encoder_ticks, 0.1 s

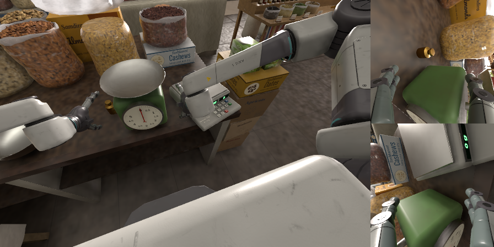R joints 115 43 -127 124 -142 59 104, 522 -153 1123, 76 6 -65, -65 3 -76, 126, tips 0 -75 146, 12 74 147, -12 74 147. L joints 106 64 -118 122 -148 42 61, 562 213 1141, 81 -21 -55, 46 -36 81, 126, tips 0 75 145, 12 -74 147, -12 -74 147. Torso joints 421. Camera 67 -22 1594, 56 -19 -81, -32 -95 0
3353,2535,607,3461,427,2720,3229,126,0,-75,146,12,74,147,-12,74,147,3254,2776,705,3435,360,2523,2747,126,0,75,145,12,-74,147,-12,-74,147,421

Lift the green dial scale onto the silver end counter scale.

3299,2476,602,3408,312,2734,3271,126,0,-75,146,12,74,147,-12,74,147,3174,2708,745,3354,318,2511,2868,126,0,75,145,12,-74,147,-12,-74,147,419
